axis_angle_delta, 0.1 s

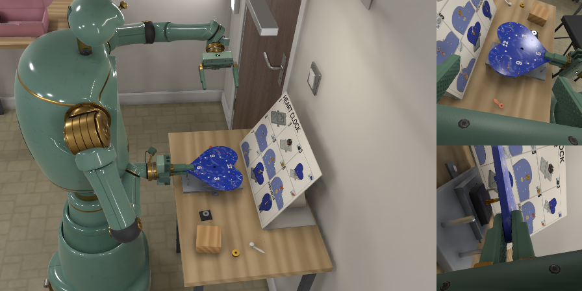R 363 -70 75, 100 -3 -1, 1 0 100, 8. L 495 139 283, 4 -83 -56, -100 -5 1, 110. Base. Camera 185 -1157 1252, 17 70 -69, 98 -17 7

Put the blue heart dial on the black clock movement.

right position: 0.0 0.0 -1.1; rotation: -0.35 -0.94 0.04 0.9; gripper: 0.0
left position: 0.0 0.0 0.0
base: 0.0 0.0 0.0
